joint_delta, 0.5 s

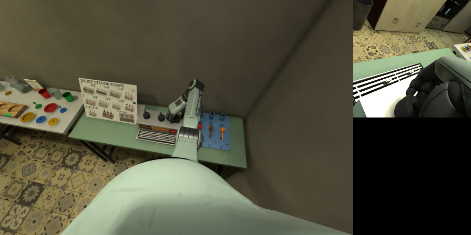R joints 19 39 53 33 -109 -115, 629 -88 139, 1 0 -100, -21 98 0, 51, tips 19 21 148, 31 91 150, 8 92 150, -13 48 80. Torso joints 737. Base. Head -8 56. Camera 101 -10 945, 55 -8 -83, -14 -99 0

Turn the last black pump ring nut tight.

R479553404450471363476t500506500i500494500m500495500r500500499 B500500500
